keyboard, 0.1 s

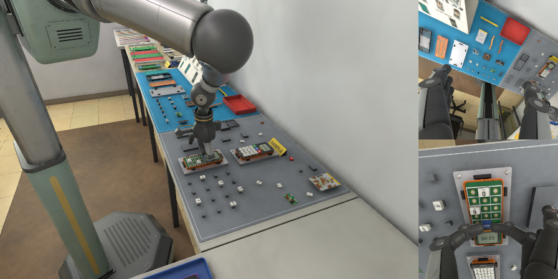R -14 530 678, 1 100 1, -35 0 94, 10, tips 0 -16 129, 23 95 135, 0 11 130, -23 95 135. L -59 128 1158, 0 100 0, 65 0 -76, 126, tips 0 76 145, 23 -74 147, 0 -74 147, -23 -74 147. Base. Camera 557, 0 56 83, 100 0 0

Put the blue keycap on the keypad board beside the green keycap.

R> z2
